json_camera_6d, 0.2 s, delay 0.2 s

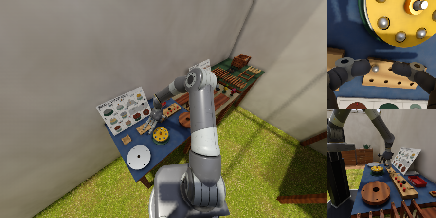R -65 133 980, -10 74 66, -62 47 -63, 32, tips 0 -29 158, 30 120 161, 0 26 160, -30 124 158. Base. Camera 1703, 0 -66 -75
{"arm": {"position": [-0.065, 0.133, 0.980], "rotation": [0.782, 0.469, -0.411, -0.616, 0.475, -0.629], "gripper": 0.032, "thumb": [0.000, -0.029, 0.158], "index": [0.030, 0.120, 0.161], "middle": [0.000, 0.026, 0.160], "ring": [-0.030, 0.124, 0.158]}, "base": [0.000, 0.000, 0.000]}

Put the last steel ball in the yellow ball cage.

{"arm": {"position": [-0.101, 0.131, 1.029], "rotation": [0.755, 0.493, -0.432, -0.652, 0.493, -0.577], "gripper": 0.032, "thumb": [0.000, -0.028, 0.158], "index": [0.030, 0.123, 0.158], "middle": [0.000, 0.026, 0.160], "ring": [-0.030, 0.123, 0.158]}, "base": [0.000, 0.000, 0.000]}
